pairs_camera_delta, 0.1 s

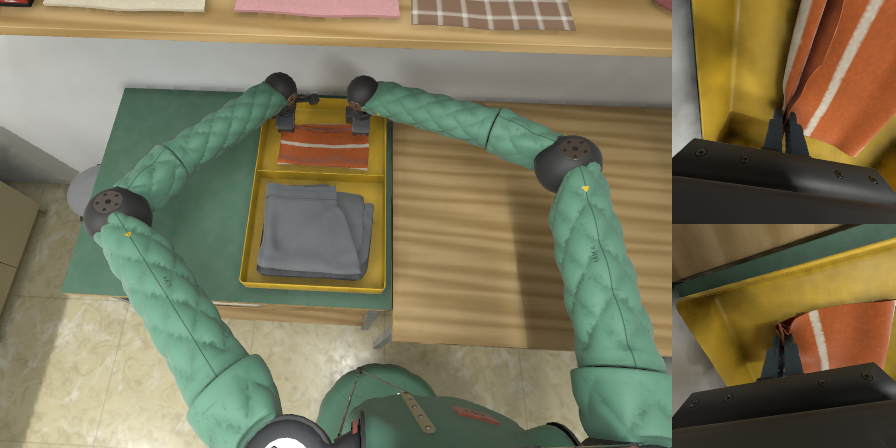R 75 -293 1199, 2 20 98, -5 98 -20, 4. L -142 -304 1205, 1 20 98, -2 98 -20, 6. Base. Camera 1046, -1 -37 -93

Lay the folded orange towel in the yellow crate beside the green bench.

R: position x=+2 y=+0 z=+0 grip=+2 | L: position x=+1 y=+0 z=+0 rotation rx=+0.0 ry=+0.0 rz=+0.0 grip=-1 | base forward=+0 left=+0 turn_left=+0.0
